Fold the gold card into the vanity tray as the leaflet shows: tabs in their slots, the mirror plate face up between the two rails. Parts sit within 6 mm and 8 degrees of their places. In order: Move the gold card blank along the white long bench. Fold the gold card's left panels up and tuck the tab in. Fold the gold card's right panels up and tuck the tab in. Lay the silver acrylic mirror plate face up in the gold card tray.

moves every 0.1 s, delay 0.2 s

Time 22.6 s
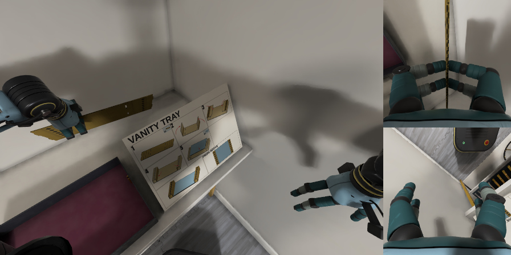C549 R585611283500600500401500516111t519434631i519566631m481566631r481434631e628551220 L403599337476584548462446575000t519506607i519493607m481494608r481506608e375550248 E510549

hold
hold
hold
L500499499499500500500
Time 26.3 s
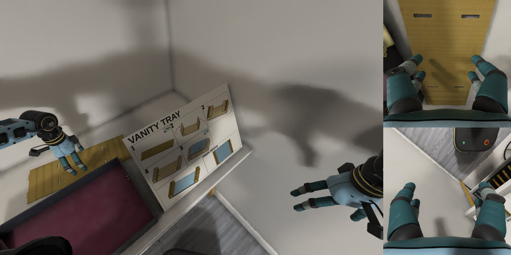C549 R585611283500600500401500516111t519434631i519566631m481566631r481434631e628550220 L384646334500600500449500586088t519552631i519448631m481447631r481552631e378557265 E510549

L501514498
L501510499
L500506499
L496504504500499500500
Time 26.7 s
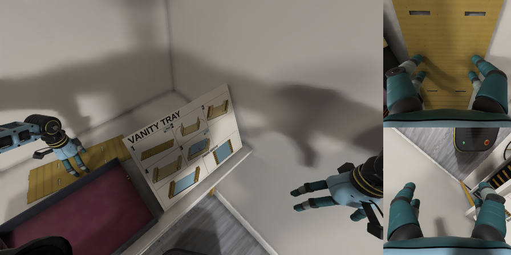C549 R585611283500600500401500516111t519434631i519566631m481566631r481434631e628550220 L384650333500600500449500586088t519552631i519448631m481447631r481552631e378558267 E510549

L490504511500497500500
L480504522500494500500
L472504531500491500500
L467504536500490500500m500502500e518511534
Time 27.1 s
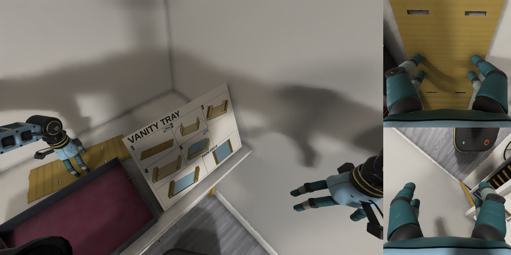C549 R585612283500600500401500516111t519434631i519566631m481566631r481434631e627551221 L381651337500600500446500584089t518552631i519446631m481446631r481552631e379559270 E510549

L466504537500490500500t500502500i500502500
L471504532500491500500m500502500
L478504524500493500500r500502500
L486503514t500502501
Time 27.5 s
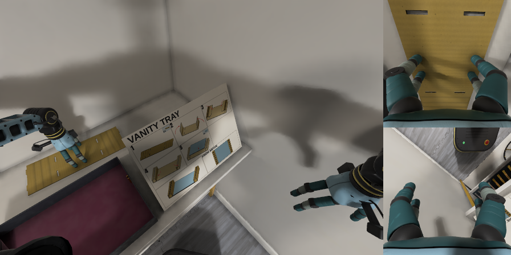C549 R585612283500600500401500516111t519434631i519566631m481566631r481434631e627551221 L371650349500600500437500578088t518551631i519447631m481447631r481551631e385563282 E510549

L492501506i500502501
L496493502t500503501
L498486500
L499485499t500501499i500501500r500499500
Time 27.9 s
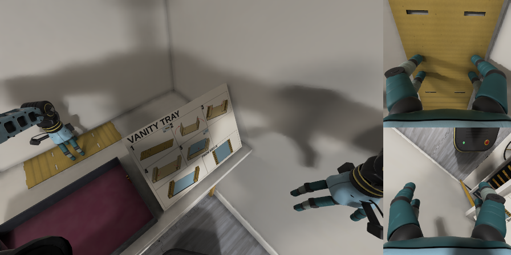C549 R585612283500600500401500516111t519434631i519566631m481566631r481434631e628551220 L368650352500600500434500575088t518553632i519448631m481448631r481553631e388564285 E510549

L500489498t500499499i500499500
Lt500498499m500499500
hold
hold
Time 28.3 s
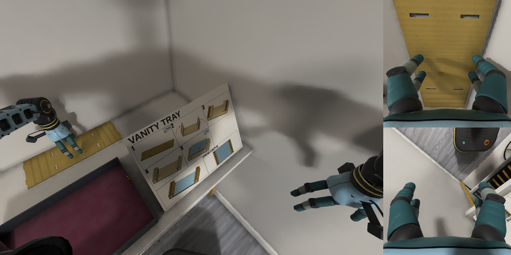C549 R585611283500600500401500516111t519434631i519566631m481566631r481434631e628550220 L368646352500600500434500575088t518553631i519449631m481448631r481552631e388563283 E510549

hold
L503500496501499502500t500490497i500510496m500511496r500489495
L505499492503497504500t500487491i500511494m500512493r500488492
L508499487505495506500t500485487i500512489m500514488r500486487
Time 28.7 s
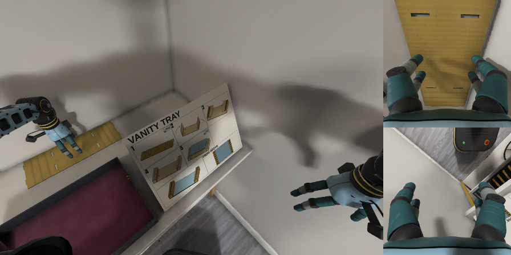C549 R585611283500600500401500516111t519434631i519566631m481566631r481434631e628550220 L368646352500600500434500575087t518552631i519448631m481448631r481552631e387562283 E510549

L511499485506494506500t500484484i500517483m500517484r500483484
L512500483507494507500t500487487i500514485m500514486r500486486
L513500483507494507500t500490491i500511488m500511489r500489490
L513500483507494507500t500493495i500509493m500509493r500492494
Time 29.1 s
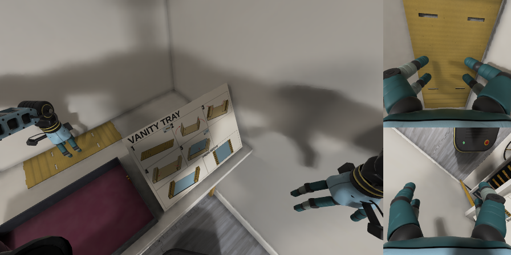C549 R585611283500600500401500516111t519434631i519566631m481566631r481434631e628550220 L371647348492599507430489571044t519529613i519469616m481469616r481530615e382559275 E510549

L513500483507494507500t500498500i500504499m500503499r500497499
L513500483508494507500t500494497i500510495m500510495r500490495
L512501482507494508500t500498500i500502499m500502499r500498499
L512502483507494508500t500498499i500503498m500502498r500498499
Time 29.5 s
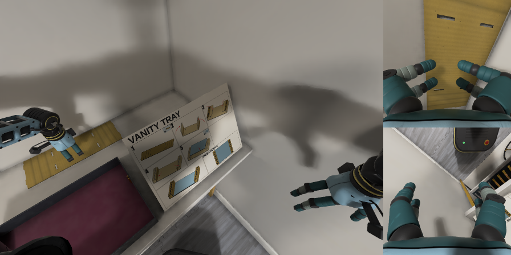C549 R585611283500600500401500516111t519434631i519566631m481566631r481434631e628550220 L375647342482597514427477564029t518523609i519477610m481477610r481523610e378557267 E510549

L512504484507494507500t500501501i500499501m500498501r500502501
L509508488505496505500
L506510493
L502508496501499501500
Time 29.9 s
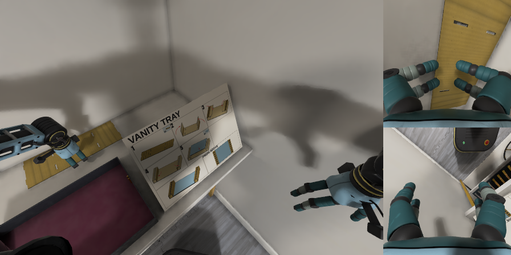C549 R585611283500600500401500516111t519434631i519566631m481566631r481434631e628551220 L378648338473594520425466557026t518521609i519479609m481479609r481521609e377556263 E510549

L501504498
hold
hold
L500502499
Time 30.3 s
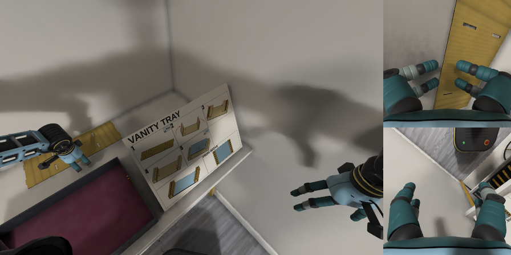C549 R585611283500600500401500516111t519434631i519566631m481566631r481434631e628550220 L379650337471593521425464555026t518521609i519479609m481478609r481521609e377557263 E510549

L500505499
L500507499
L500506500
L499507501
L497507502
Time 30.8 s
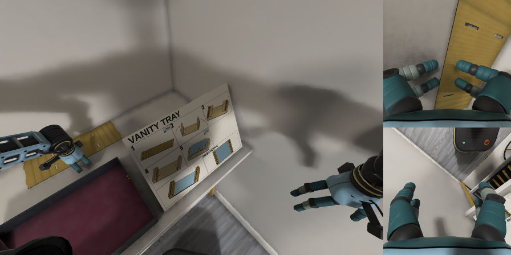C549 R585611283500600500401500516111t519434631i519566631m481566631r481434631e628550220 L379652337471593521425464556026t518521609i519479609m481478609r481521609e378557264 E510549

L498505502
hold
hold
hold
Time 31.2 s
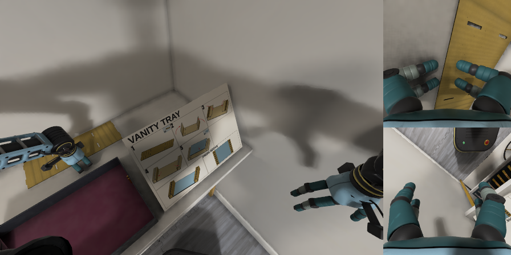C549 R585611283500600500401500516111t519434631i519566631m481566631r481434631e628550220 L379654338471593521425464556026t518521609i519479609m481478609r481521609e378558266 E510549

L500500499
L499500501
L498500503500499500500
L497500505
L496500506i500499500
L495500506
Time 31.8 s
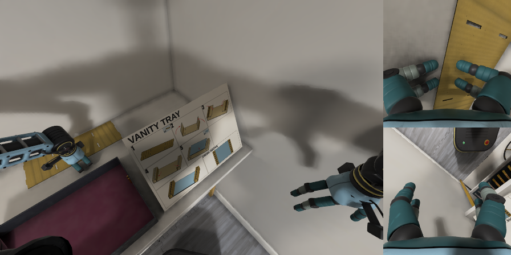C549 R585611283500600500401500516111t519434631i519566631m481566631r481434631e628550220 L378654339471594521424465555026t518521609i519479609m481478609r481521609e378558267 E510549

L495499505
L495499504
L495500505
L495500505
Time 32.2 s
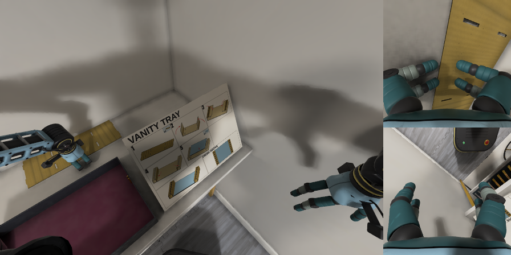C549 R585611283500600500401500516111t519434631i519566631m481566631r481434631e628550220 L376654341471594521424465555027t518521609i519478609m481478609r481521609e379559268 E510549

L495500505
L501500499m500501500
hold
Lm500503500
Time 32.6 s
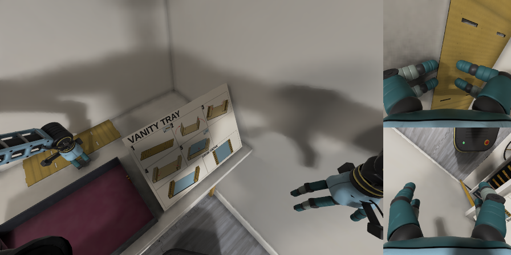C549 R585611283500600500401500516111t519434631i519566631m481566631r481434631e628551221 L375654342471593521424465555027t518521609i519478609m481476609r481521609e379559269 E510549

hold
hold
hold
L498500500
L497500501
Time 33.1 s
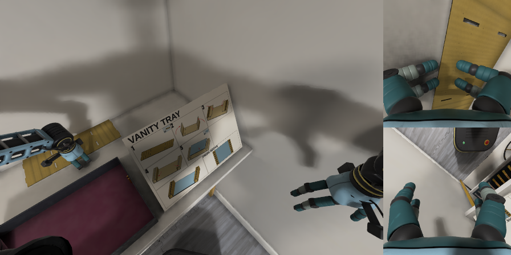C549 R585611283500600500401500516111t519434631i519566631m481566631r481434631e628551220 L376654341471593521424464555027t518521609i519478609m481478609r481521609e379559268 E510549

L496499501
L497498501501499500500
L497496501503499499500
L498495500506499496500m500504499
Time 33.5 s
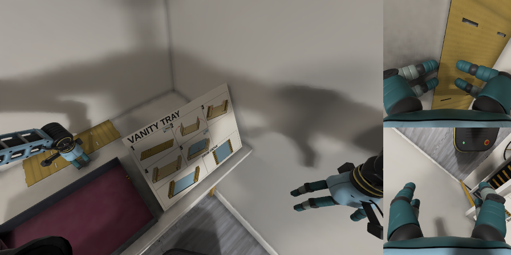C549 R585611283500600500401500516111t519434631i519566631m481566631r481434631e628551220 L375654342471593521424464555027t518521609i519478609m481476610r481521609e379559269 E510549

L498494499511499493500
L498494499516499491500
L498495499519499489500m500506498
L498496500520500488500m500507497
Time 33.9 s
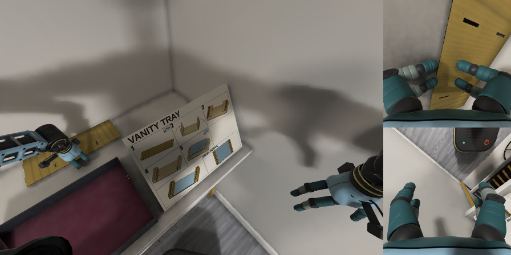C549 R585611283500600500401500516111t519434631i519566631m481566631r481434631e628551220 L375652342477592531422464551027t518521609i519478609m481475610r481521609e377557264 E510549

L497497501518505489500
L497497503515512491500m500507497
L497498504510517494500m500507497
L497498505506520498500m500507498
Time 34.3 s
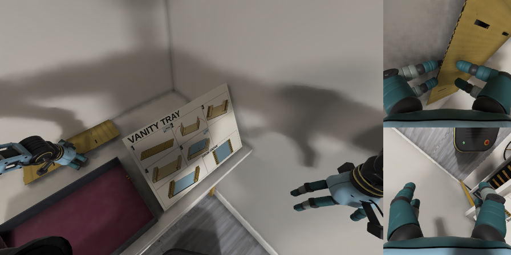C549 R585611283500600500401500516111t519434631i519566631m481566631r481434631e628551221 L375651343490586550420463547027t518521609i519478609m481477609r481521609e375555257 E510549

L497499505504521500500
L497498506504522502500m500506498
L497498506503522503500
L498498506502521505500
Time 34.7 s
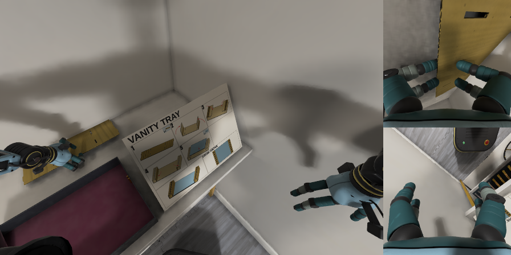C549 R585611283500600500401500516111t519434631i519566631m481566631r481434631e628551220 L375651344505583555433462563027t518522609i519478609m481478609r481521609e375554257 E510549

L501498505500520508500
L505498503499519511500i500501499
L506499501497517515500i500502499
L505500500495513518500
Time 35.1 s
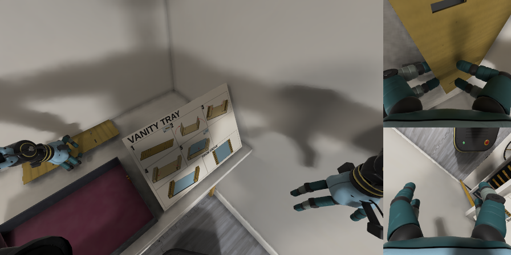C549 R585611283500600500401500516111t519434631i519566631m481566631r481434631e628551220 L377650346511584553456456578028t518522609i519477609m481481608r481521609e376555258 E510549

L503500500494507521500m500501500
L501498501494500522500
L498497502495492519500m500498501
L495495504497485514500m500496502
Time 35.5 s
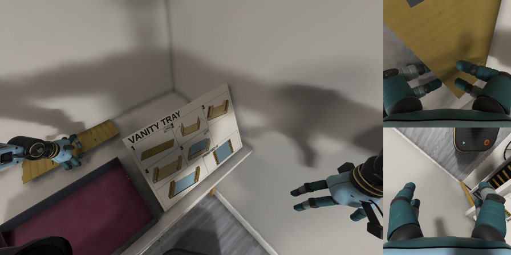C549 R585611283500600500401500516111t519434631i519566631m481566631r481434631e628551220 L378651345498588547472454585027t518522609i519478609m481483607r481521609e376555259 E510549

L492492505499480509500m500495502
L491488505501478505500
L490482506503478502500
L489476507504479500500i500499500
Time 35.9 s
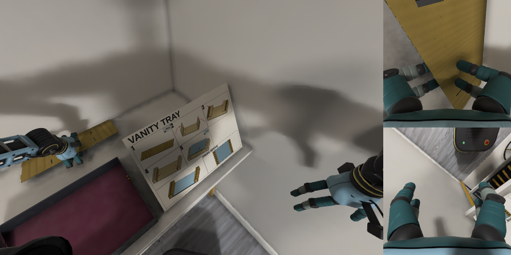C549 R585611283500600500401500516111t519434631i519566631m481566631r481434631e628550220 L374648347476588542459452578027t518522609i519479609m481479609r481521609e377556261 E510549

L488471509504482501500
L487470511504485502500
L491478508
L495488504
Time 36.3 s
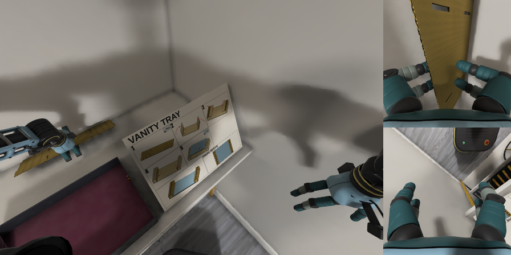C549 R585611283500600500401500516111t519434631i519566631m481566631r481434631e628550220 L371640350468586540446449567027t518522609i519478609m481478609r481521609e377556262 E510549

Li500501500
hold
hold
L500498500t500495500i500505500m500505500r500495500
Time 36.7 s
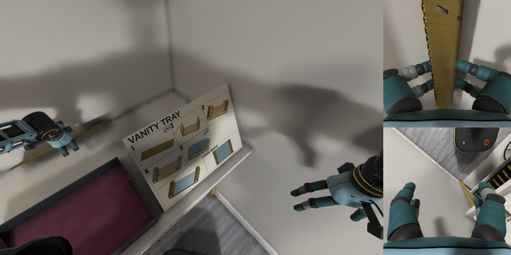C549 R585611283500600500401500516111t519434631i519566631m481566631r481434631e628550220 L369637351465585540444447564027t518522609i519478609m481478609r481521609e377555262 E510549

L499497500
L498495502t500495500i500505500m500505500r500495500
L496494503t500495500i500505500m500505500r500495500
L496494505t500495500i500505500m500505500r500495500
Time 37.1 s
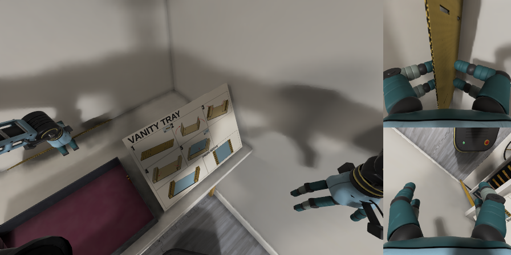C549 R585611283500600500401500516111t519434631i519566631m481566631r481434631e628550220 L369636352465585540444447564017t519516609i519483609m481483609r481517609e377555262 E510549

L495494505t500495500i500505500m500505500r500495500
L495493505t500495500i500505500m500505500r500495500
L495491505t500495500i500505500m500505500r500495500
L495491505t500495500i500505500m500505500r500495500
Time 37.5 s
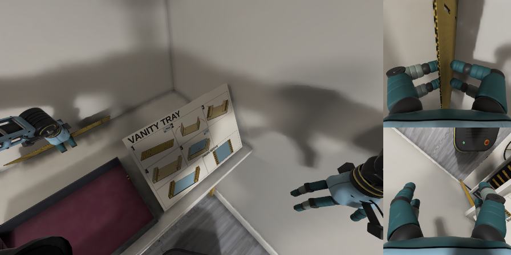C549 R585611283500600500401500516111t519434631i519566631m481566631r481434631e628550220 L367634354465585539444448564005t519510609i519489609m481489609r481511609e377555262 E510549

L495492505t500495500i500505500m500505500r500495500
L496494504t500500499i500501500m500501500r500495500
L498495502t500496496i500507495m500507494r500494495
L500495500t500492492i500513488m500513488r500488489
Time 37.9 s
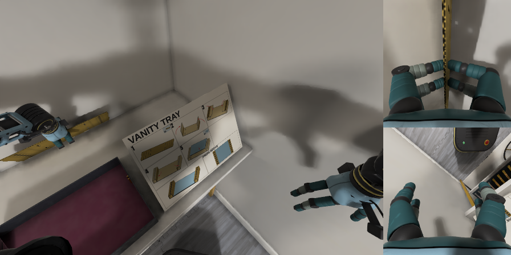C549 R585611283500600500401500516111t519434631i519566631m481566631r481434631e628550220 L365632355465585540444448564000t518508610i519491610m481491610r481507610e377555263 E510549

L502492497t500488490i500517483m500518483r500484484
L505486493i500516485r500485485
L507482490t500490492i500515486m500516486r500486486
L506485492
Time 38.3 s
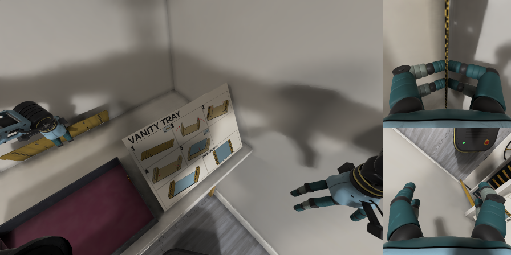C549 R585611283500600500401500516111t519434631i519566631m481566631r481434631e628550220 L366629354465585540444447564000t519506607i519493608m481493608r481506608e377555262 E510549

L504491495
L502497498500499500500
hold
hold
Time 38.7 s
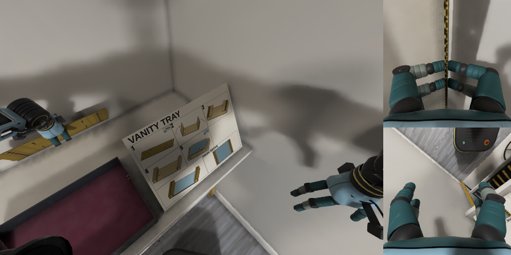C549 R585611283500600500401500516111t519434631i519566631m481566631r481434631e628551220 L367626353465585540444447564000t519506607i519493608m481493608r481506608e376553260 E510549

hold
L505487497500501500500
L511472495
L519455493500502500500
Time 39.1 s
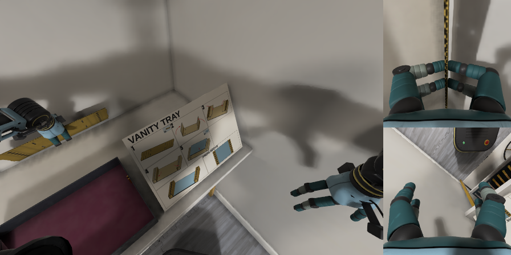C549 R585611283500600500401500516111t519434631i519566631m481566631r481434631e628550220 L368625353465585539444447564000t519506607i519493608m481493608r481506608e376553259 E510549

L524445492
L528439490500502500500
L531439488500503500500e498498490
L536444482500503500500e498499491
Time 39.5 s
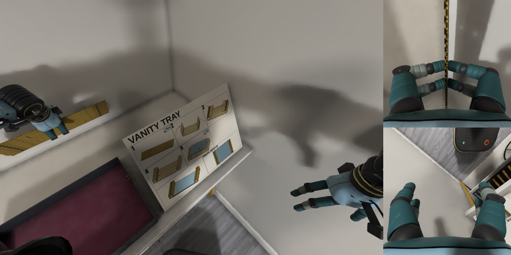C549 R585611283500600500401500516111t519434631i519566631m481566631r481434631e628551220 L375609351466585540445447565000t519506607i519493608m481493608r481506608e375551255 E510549

L542451477500504500500e498500492
L548463471500504500500e499499493
L553476466499505500500
L556488462499505500500
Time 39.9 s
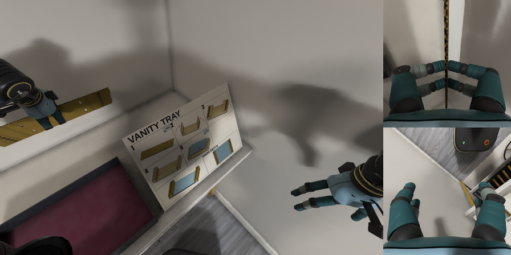C549 R585611283500600500401500516111t519434631i519566631m481566631r481434631e628551220 L388591344467584542448446567000t519506607i519493608m481493608r481506608e375550251 E510549

L555494461499506500500
L546498467
L534500475499504499500
L519501485
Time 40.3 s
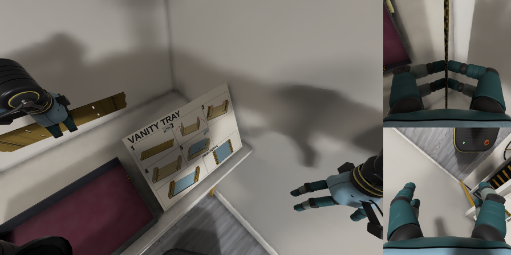C549 R585611283500600500401500516111t519434631i519566631m481566631r481434631e628551220 L408588332469584544453446570000t519506607i519493608m481493608r481506608e374550250 E510549

hold
L502500497
hold
hold
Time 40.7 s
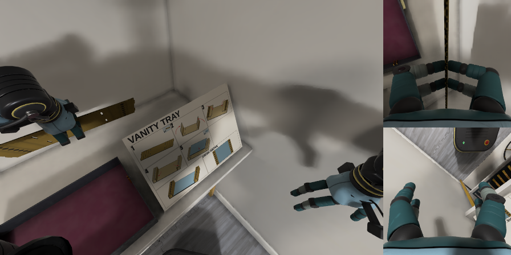C549 R585611283500600500401500516111t519434631i519566631m481566631r481434631e628551220 L412588329471585544453447571000t519506607i519493608m481493608r481506608e375550250 E510549

Lt500491493m500515485 B499501500
B494504502
B488509504
B481513505
B475518506
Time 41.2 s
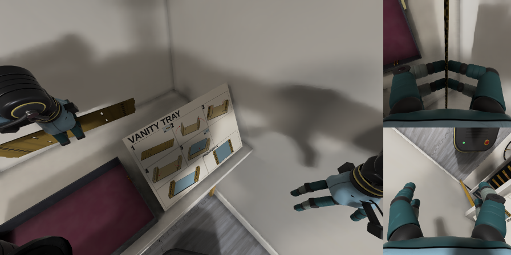C549 R585612283500600499401500516111t519434631i519566631m481566631r481434631e626550219 L411588329471585544454447571000t519506607i519493608m481493608r481506607e373550248 E510549

B469522509
B464526511
B458529512
B454532512
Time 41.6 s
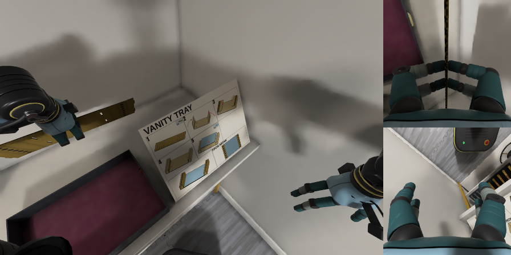C549 R585611283500600500401500516111t519434631i519566631m481566631r481434631e628550220 L411588329471585544453447571000t519506607i519493608m481493608r481506607e374550249 E510549

B450535514
B447538515
B444540516
B441541516
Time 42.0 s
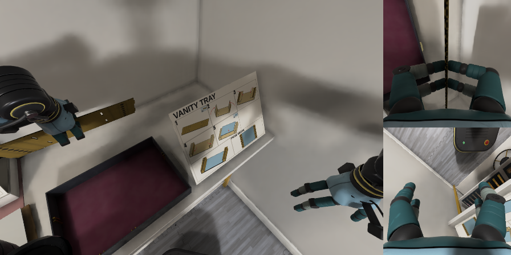C549 R585611283500600500401500516111t519434631i519566631m481566631r481434631e625550218 L411588329471585544453447571000t519506607i519493608m481493608r481506607e371550246 E510549

B440541517
B440542517
B440542517
B441541516
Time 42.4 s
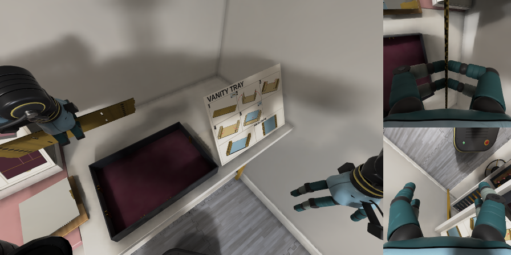C549 R585611283500600500401500516111t519434631i519566631m481566631r481434631e628550220 L412588329471585544453447571000t519506607i519493608m481493608r481506607e375550250 E510549

B443540516
B445538516
B448536515
B452534513
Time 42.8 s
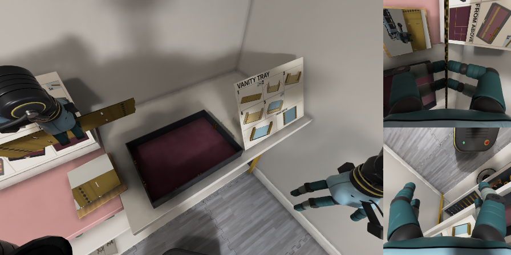C549 R585611283500600500401500516111t519434631i519566631m481566631r481434631e629551220 L412588329471585544453447571000t519506607i519493608m481493608r481506607e375550250 E510549

B456531512
B461527511
B467524510
B472520508
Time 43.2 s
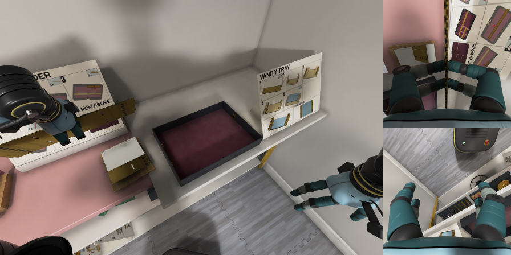C549 R585611283500600500401500516111t519434631i519566631m481566631r481434631e629551221 L412588329471585544453447571000t519506607i519493608m481493608r481506607e375550251 E510549

B478515506
B485511504
B492507502
B497503503
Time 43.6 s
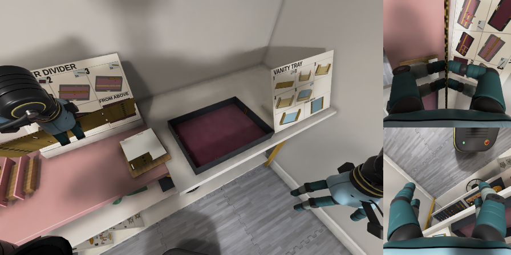C549 R586611283500600500401500516111t519434631i519566631m481566631r481434631e628551221 L412588329471585544453447571000t519506607i519493608m481493608r481506607e375550250 E510549

B499505510
B500512522
B500520535
B499526547
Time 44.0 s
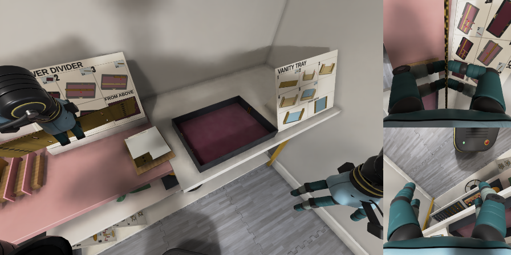C549 R585612283500600500401500516111t519434631i519566631m481566631r481434631e626551222 L411588329471585544454447571000t519506607i519493608m481493608r481506607e372550249 E510549

B498532557
B498537566
Lt500491494m500515486r500485485 B498541572
B497543576
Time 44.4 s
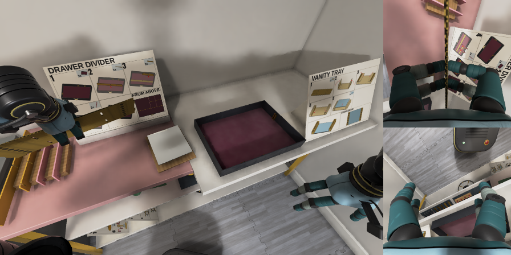C549 R585611283500600500401500516111t519434631i519566631m481566631r481434631e628550220 L411588329471585544453447571000t519506607i519493608m481493608r481506607e374550250 E510549

B497544578
B497543578
B497541574
B497539569
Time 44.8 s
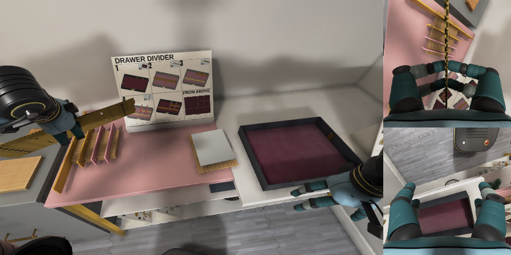C549 R585611283500600500401500516111t519434631i519566631m481566631r481434631e626550224 L412588329471585544453447571000t519506608i519493608m481493608r481506607e371550246 E510549

B498535561
B498529551
B499522540
B500515528
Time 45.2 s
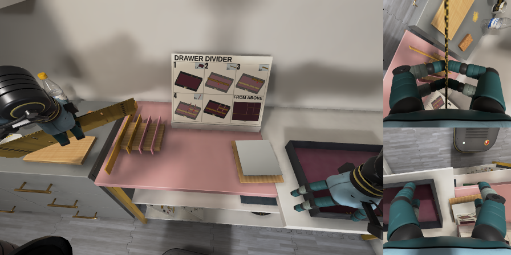C549 R585611283500600500401500516111t519434631i519566631m481566631r481434631e628550222 L412589329471585544453447571000t519506608i519493608m481493608r481506607e374550248 E510549

B500508515
hold
hold
hold
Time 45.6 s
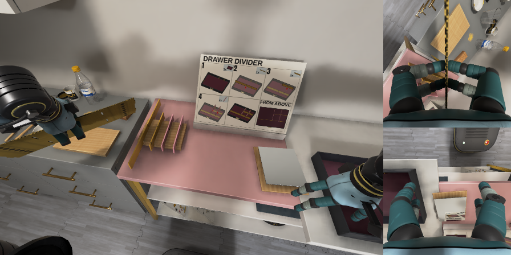C549 R586611283500600500401500516111t519434631i519566631m481566631r481434631e629550220 L412588329471585544453447571000t519506608i519493608m481493608r481506607e375550250 E510549

hold
hold
L512503502500502500500
L527506504500505500500
